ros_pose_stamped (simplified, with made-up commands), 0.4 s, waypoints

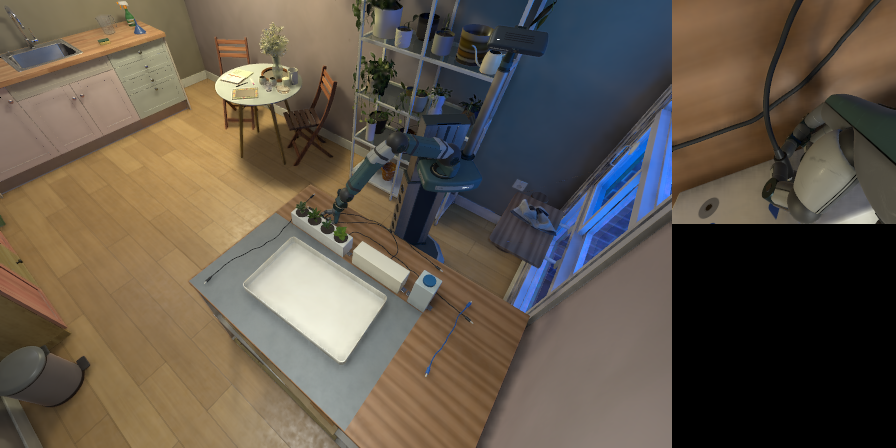R 177 -664 855, -12 -88 -46, 33 40 -86, 3, tips 18 34 106, 19 58 108, 6 45 63. Base. Camera 1271 -690 2159, -63 6 -77, 8 100 2
pose: {position: {x: 0.1771, y: -0.6638, z: 0.8548}, orientation: {x: 0.172, y: 0.836, z: -0.520, w: 0.037}}
gripper: {position: 0.0026}
thumb: {thumb_x: 0.0185, thumb_y: 0.0336, thumb_z: 0.1063}
index: {index_x: 0.0187, index_y: 0.0576, index_z: 0.1076}
middle: {middle_x: 0.0064, middle_y: 0.0449, middle_z: 0.0627}
base: {forward: 0.0000, left: 0.0000, turn_left: 0.000}

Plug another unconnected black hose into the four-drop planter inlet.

pose: {position: {x: 0.1807, y: -0.6666, z: 0.8548}, orientation: {x: 0.172, y: 0.835, z: -0.522, w: 0.035}}
gripper: {position: 0.0000}
thumb: {thumb_x: 0.0185, thumb_y: 0.0397, thumb_z: 0.1042}
index: {index_x: 0.0204, index_y: 0.0496, index_z: 0.1034}
middle: {middle_x: 0.0064, middle_y: 0.0450, middle_z: 0.0630}
